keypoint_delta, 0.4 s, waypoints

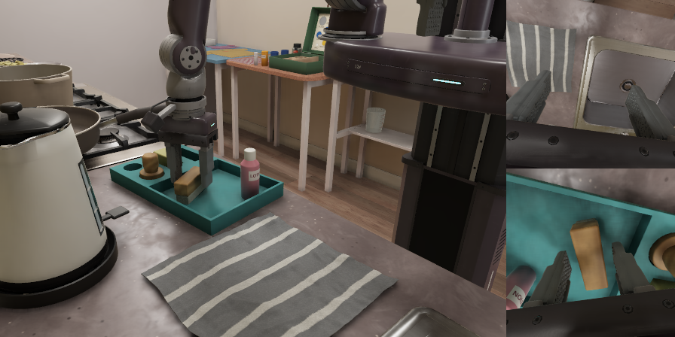R -116 319 679, 0 100 0, -95 0 32, 53. L 205 28 372, 0 100 0, 63 0 -78, 94. Base. Camera 1276, 0 41 91, 100 0 0

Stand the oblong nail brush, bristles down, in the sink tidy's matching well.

R500500500471499510528500490 L500500500 B500500500
